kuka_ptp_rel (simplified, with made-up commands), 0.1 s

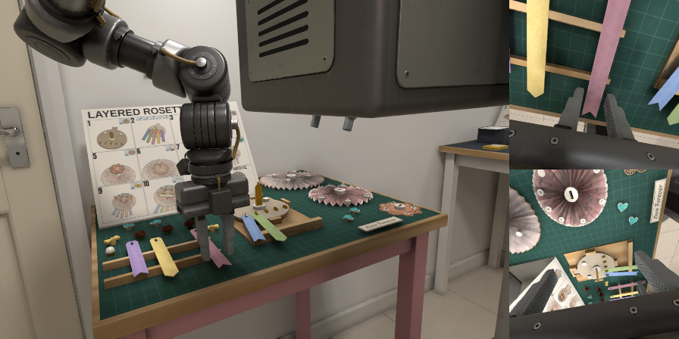R joints 98 44 -96 118 -69 10 75, 466 -198 203, -1 31 -95, -100 -3 0, 110. L joints 85 16 -122 133 -68 -25 25, 315 157 29, 0 0 -100, 3 -100 0, 30. Torso joints 762. Base. Camera -167 301 279, 89 -41 -22, -43 -90 -5

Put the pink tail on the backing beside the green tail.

L: PTP_REL {A1 -0.10, A2 -0.01, A3 -0.25, A4 -0.40, A5 0.37, A6 -0.08, A7 -0.47}
